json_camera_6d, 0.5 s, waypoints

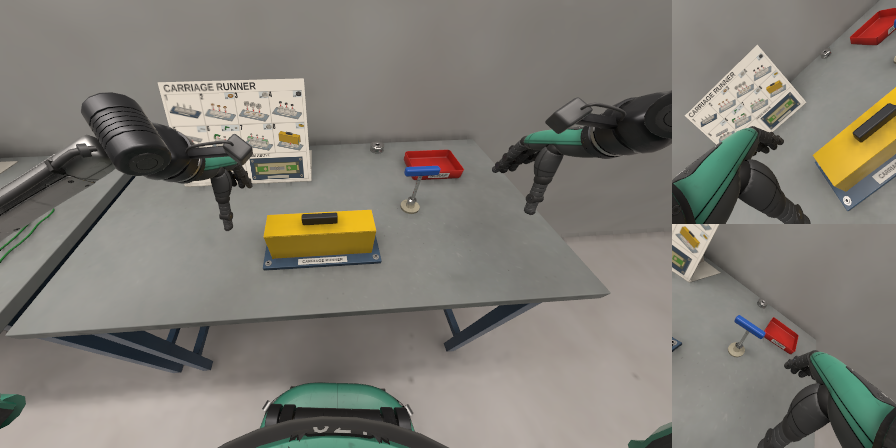R 340 -73 428, 0 65 76, 2 -76 65, 96, tips 15 -12 123, 21 106 124, 4 106 125, -13 107 122, -28 104 102. L -197 -44 449, 0 65 76, -2 76 -65, 96, tips 15 12 123, 21 -106 124, 4 -106 125, -13 -107 122, -28 -104 102. Base. Camera 1289, 0 -65 -76
{"right": {"position": [0.340, -0.073, 0.428], "rotation": [-1.000, -0.011, 0.014, 0.017, -0.761, 0.648], "gripper": 0.096, "thumb": [0.015, -0.012, 0.123], "index": [0.021, 0.106, 0.124], "middle": [0.004, 0.106, 0.125], "ring": [-0.013, 0.107, 0.122], "little": [-0.028, 0.104, 0.102]}, "left": {"position": [-0.197, -0.044, 0.449], "rotation": [1.000, 0.015, -0.017, -0.022, 0.760, -0.649], "gripper": 0.096, "thumb": [0.015, 0.012, 0.123], "index": [0.021, -0.106, 0.124], "middle": [0.004, -0.106, 0.125], "ring": [-0.013, -0.107, 0.122], "little": [-0.028, -0.104, 0.102]}, "base": [0.000, 0.000, 0.000]}

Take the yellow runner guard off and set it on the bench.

{"right": {"position": [0.339, -0.073, 0.427], "rotation": [-1.000, -0.010, 0.014, 0.017, -0.762, 0.648], "gripper": 0.096, "thumb": [0.015, -0.012, 0.123], "index": [0.021, 0.106, 0.124], "middle": [0.004, 0.106, 0.125], "ring": [-0.013, 0.107, 0.122], "little": [-0.028, 0.104, 0.102]}, "left": {"position": [-0.198, -0.044, 0.449], "rotation": [1.000, 0.014, -0.018, -0.022, 0.760, -0.649], "gripper": 0.096, "thumb": [0.015, 0.012, 0.123], "index": [0.021, -0.106, 0.124], "middle": [0.004, -0.106, 0.125], "ring": [-0.013, -0.107, 0.122], "little": [-0.028, -0.104, 0.102]}, "base": [0.051, -0.070, 0.085]}
